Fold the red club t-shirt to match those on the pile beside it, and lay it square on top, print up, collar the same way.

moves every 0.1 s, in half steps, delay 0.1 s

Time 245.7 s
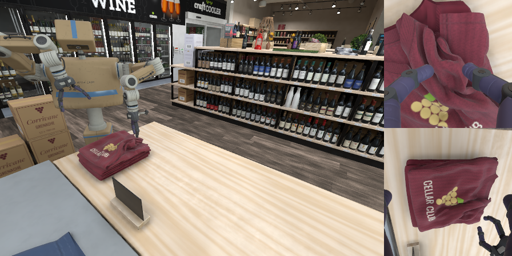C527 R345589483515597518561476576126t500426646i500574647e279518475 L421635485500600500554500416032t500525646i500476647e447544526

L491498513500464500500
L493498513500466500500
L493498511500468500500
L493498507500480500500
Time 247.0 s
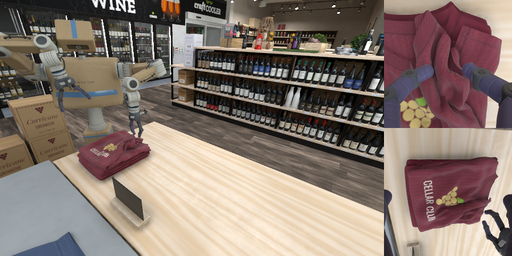C527 R345589483515597518561476576126t500426646i500574647e279518475 L421639490500600501578501438032t500525646i500476647e450546528

L501508510
hold
hold
hold
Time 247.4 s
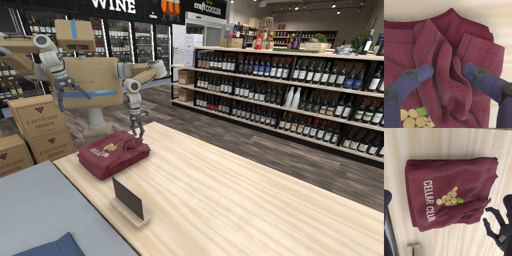C527 R345589483515597518561476576126t500426646i500574647e279518475 L422642492500600501578500437032t500525646i500476647e451548529

L494498500t500495500i500506500
L492498497
L490500497t500495500
L490500499500498500500t500496499i500506498
L490500499t500491497i500514495
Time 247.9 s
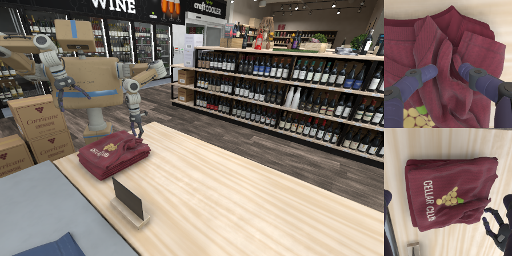C527 R345589483515597518561476576126t500426646i500574647e279518475 L421642492500600501578500437022t500520646i500481647e450548528

L490500499t500499500i500501500
L490502499t500502501i500496502
L492504499498500502500
L494508502
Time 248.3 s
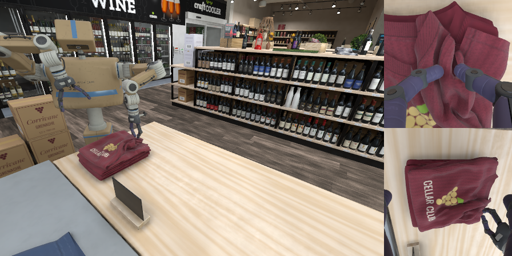C527 R345589483515597518561476576126t500426646i500574647e279518475 L419643491500600501578500437014t500516645i500486646e449548527

L496512502500500500500i500499500
L496514502
L496514502
L498514502
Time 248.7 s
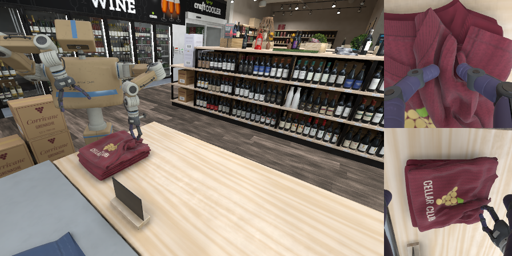C527 R345589483515597518561476576126t500426646i500574647e279518475 L419646491500600500578500438019t500518646i500482647e449550526

L498514502
L498514504
L498512504
L496506502
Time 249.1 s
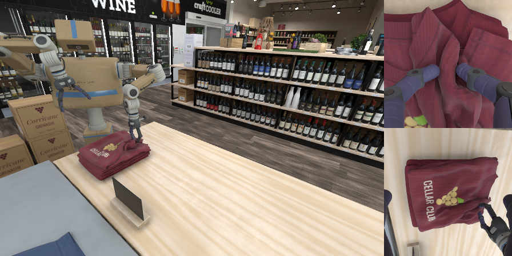C527 R345589483515597518561476576126t500426646i500574647e279518475 L419650491500600500578501437019t500518646i500482647e449553526

hold
L498498502
hold
Li500499500
L498500502
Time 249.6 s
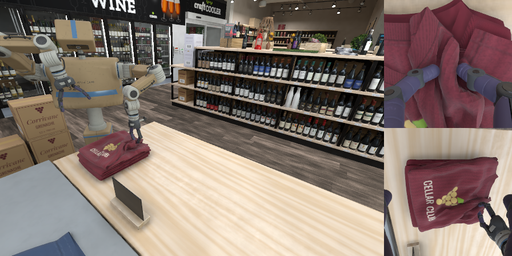C527 R345589483515597518561476576126t500426646i500574647e279518475 L419651491500600500578500438019t500518646i500483646e449554526

L498502502
L498504502
L498504502498500498500
L498502502
